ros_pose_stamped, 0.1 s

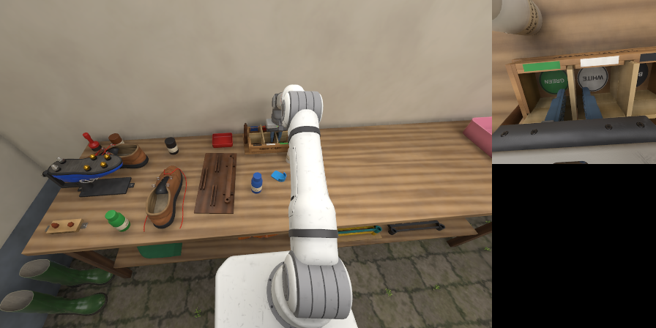R 757 -77 45, 1 0 -100, 0 100 0, 26. Base. Head -5 50. Camera 1 143 761, 64 -6 -77, -9 -100 0
pose: {position: {x: 0.7565, y: -0.0774, z: 0.0450}, orientation: {x: -0.002, y: 1.000, z: -0.001, w: 0.003}}
gripper: {position: 0.0263}
base: {forward: 0.0000, left: 0.0000, turn_left: 0.000}
head: {pan: -0.086, tilt: 0.874}

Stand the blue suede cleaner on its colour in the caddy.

pose: {position: {x: 0.7567, y: -0.0774, z: 0.0566}, orientation: {x: -0.002, y: 1.000, z: -0.001, w: 0.003}}
